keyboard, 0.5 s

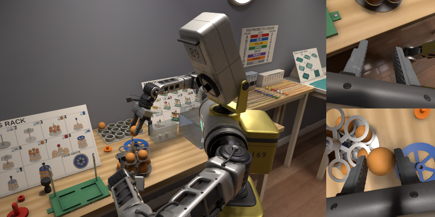R -137 582 1048, -40 88 -24, -51 0 86, 42. L -113 630 714, 3 69 72, 100 0 -3, 40. Base. Camera 1617, 0 41 91, 100 0 0

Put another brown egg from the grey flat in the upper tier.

R> d11 r6 s46 q9 x5
